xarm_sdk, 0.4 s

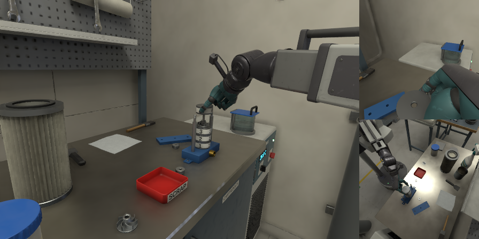R 730 -247 174, 61 19 -77, 29 -96 -1, 27, tips 14 13 122, 16 78 123, 7 31 73, -8 28 66, -17 30 58. Base. Camera 330 340 319, 64 -72 -26, -74 -67 4
arm.set_servo_cartesian([729.6, -246.6, 173.5, -179.4, -39.8, 16.5])
arm.set_gripper_position(246)
arm.move_thumb(14.1, 12.9, 122.2)
arm.move_index(15.5, 78.5, 123.1)
arm.move_middle(7.0, 31.1, 73.1)
arm.move_ring(-7.6, 28.1, 66.3)
arm.move_little(-16.8, 30.4, 57.9)
base.move(0.0, 0.0, 0.0)

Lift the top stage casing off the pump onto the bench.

arm.set_servo_cartesian([729.7, -247.0, 188.8, -179.5, -39.9, 16.6])
arm.set_gripper_position(114)
arm.move_thumb(17.6, 32.6, 118.4)
arm.move_index(17.1, 60.4, 121.2)
arm.move_middle(7.0, 32.3, 69.5)
arm.move_ring(-8.6, 29.2, 63.3)
arm.move_little(-16.3, 30.8, 58.1)
base.move(-0.2, 0.0, 0.0)
